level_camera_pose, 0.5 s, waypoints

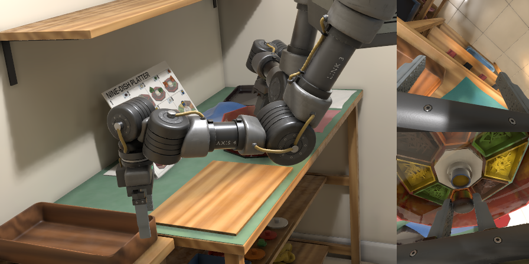R 145 580 1916, -31 90 30, -70 0 -72, 31. L -159 539 1118, 0 100 0, 2 0 -100, 110. Base. Camera 695, -3 31 95, 99 10 0
R536645729469590530430500428031 L460635529500600500502500400110 B500500500

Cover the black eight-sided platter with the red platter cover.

R537646729469590530430500428000
